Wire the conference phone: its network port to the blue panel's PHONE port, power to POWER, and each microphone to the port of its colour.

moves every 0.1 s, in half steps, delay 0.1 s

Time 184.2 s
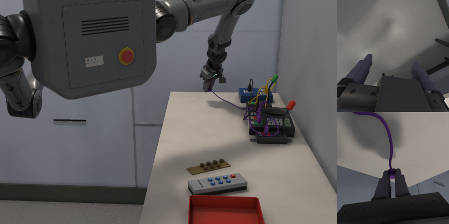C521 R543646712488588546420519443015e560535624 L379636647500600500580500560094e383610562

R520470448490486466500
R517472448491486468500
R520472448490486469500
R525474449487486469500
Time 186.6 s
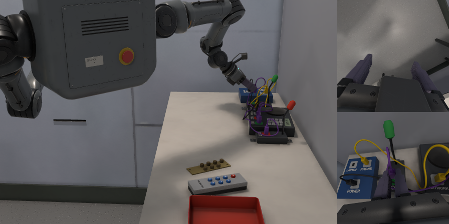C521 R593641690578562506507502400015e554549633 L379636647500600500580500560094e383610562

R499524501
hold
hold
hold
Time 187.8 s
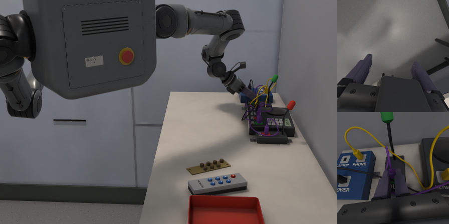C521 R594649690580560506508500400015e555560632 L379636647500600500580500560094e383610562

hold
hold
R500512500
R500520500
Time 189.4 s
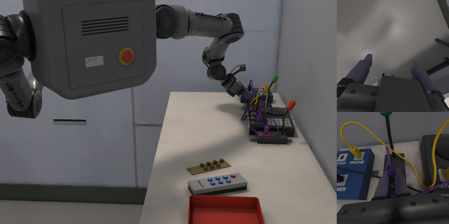C521 R594652690580560506507500400015e554563631 L379636647500600500580500560094e383610562

hold
hold
hold
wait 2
R496492499500500508500
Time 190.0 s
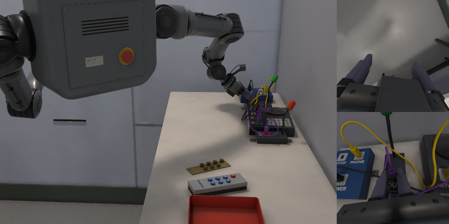C521 R594652690580560506508500400023e554563631 L379636647500600500580500560094e383610562

R490480499499500518500
R485468502498500526500
R475460501497500533500
R456452501497500533500
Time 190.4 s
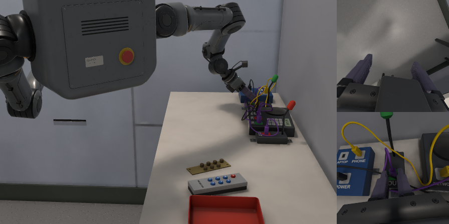C521 R592648690572569506508500400023e555551633 L379636647500600500580500560094e383610562

R441446503497500527540
R427450503497500524540
R421458506498500523540
R432470509499500518540
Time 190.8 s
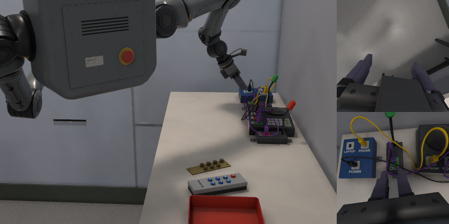C521 R580637690556583505508500400023e551531634 L379636647500600500580500560094e383610562

R451480506499500513536
R473490503
R492498500497500503500
R500502500499500501500
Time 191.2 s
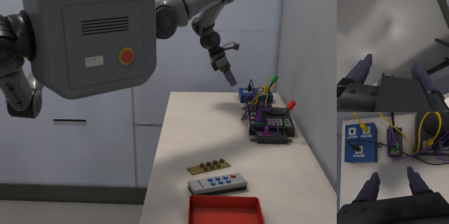C521 R568632692548588504508500400070e551527633 L379636647500600500580500560094e383610562

hold
hold
hold
hold
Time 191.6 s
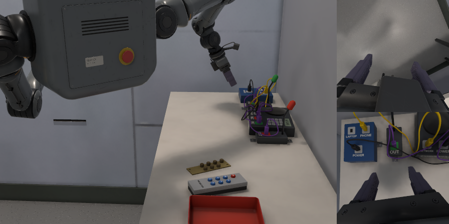C521 R568633692547588504508500400070e551527633 L379636647500600500580500560094e383610562

hold
hold
hold
hold
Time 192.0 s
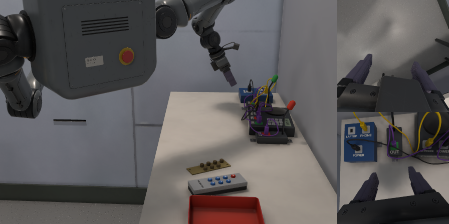C521 R568633692547588504508500400070e551527633 L379636647500600500580500560094e383610562

hold
hold
hold
hold
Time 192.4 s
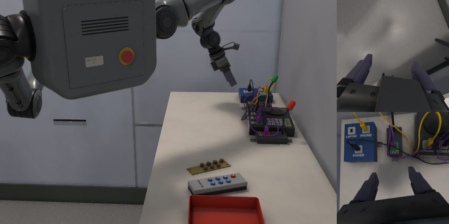C521 R568633692547588504508500400070e551527633 L379636647500600500580500560094e383610562

done
